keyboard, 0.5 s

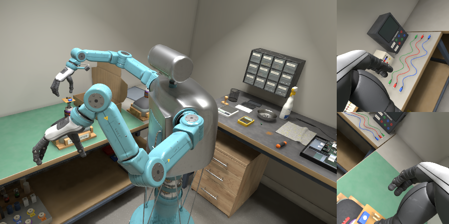R -505 603 1240, 0 100 -1, -69 0 -72, 60, tips 15 10 125, 24 85 125, 6 85 125. L -256 489 575, 0 100 0, 94 0 34, 96, tips 15 12 123, 21 -106 124, 4 -106 125. Base. Camera 909, 6 47 88, 99 -12 0

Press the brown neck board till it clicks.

R> d58 r27 w2 z36 thumb 0 -14 -2 index 0 15 -1 middle 0 15 0
